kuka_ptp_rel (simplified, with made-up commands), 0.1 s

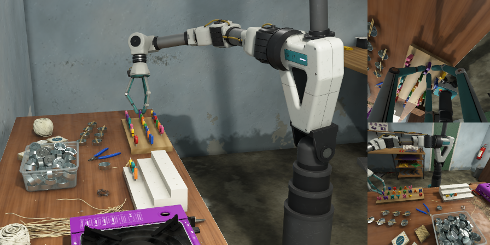R joints 102 95 -107 60 -66 87 -27, 384 -682 57, 8 33 -94, -98 19 -2, 18, tips 0 -16 199, 13 7 200, -12 7 200. Torso joints 253. Base. Camera 894 1190 647, -33 -89 -31, -94 35 0

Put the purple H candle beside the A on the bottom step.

GRIP(8.5)
SET_thumb({thumb_x 0.0, thumb_y 2.0, thumb_z 0.0})
SET_index({index_x -1.3, index_y -0.6, index_z 0.0})
SET_middle({middle_x 1.3, middle_y -0.8, middle_z 0.0})
